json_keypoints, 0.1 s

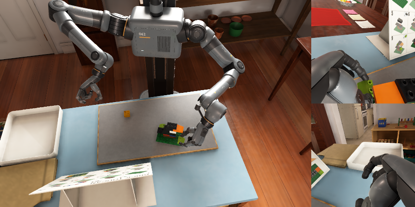R 499 -279 161, 64 21 -74, 31 -95 0, 26, tips 18 17 108, 27 75 109, 6 44 75, -13 40 66. L 602 187 55, -7 -70 -71, -99 -5 14, 14, tips 16 -24 123, 25 -65 125, 6 -45 63, -14 -42 57. Base. Camera 1116 147 1029, -59 -10 -80, -12 99 -3
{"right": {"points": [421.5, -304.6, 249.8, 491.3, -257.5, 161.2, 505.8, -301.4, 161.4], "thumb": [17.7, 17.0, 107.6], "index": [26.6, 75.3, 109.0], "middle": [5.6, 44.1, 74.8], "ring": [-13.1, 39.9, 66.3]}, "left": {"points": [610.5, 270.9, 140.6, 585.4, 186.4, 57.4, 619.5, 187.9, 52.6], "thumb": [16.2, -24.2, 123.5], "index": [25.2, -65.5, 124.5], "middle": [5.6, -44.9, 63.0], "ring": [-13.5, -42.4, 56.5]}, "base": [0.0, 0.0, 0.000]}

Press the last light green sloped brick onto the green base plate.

{"right": {"points": [421.6, -305.0, 249.7, 491.4, -257.9, 161.0, 505.9, -301.8, 161.2], "thumb": [17.8, 17.4, 107.6], "index": [26.7, 75.2, 108.9], "middle": [5.6, 44.1, 74.9], "ring": [-13.3, 40.2, 65.6]}, "left": {"points": [609.1, 258.7, 131.7, 589.7, 175.0, 47.4, 609.6, 175.9, 44.3], "thumb": [20.2, -42.4, 119.2], "index": [24.2, -48.8, 118.6], "middle": [5.6, -44.4, 63.6], "ring": [-13.4, -42.4, 56.4]}}
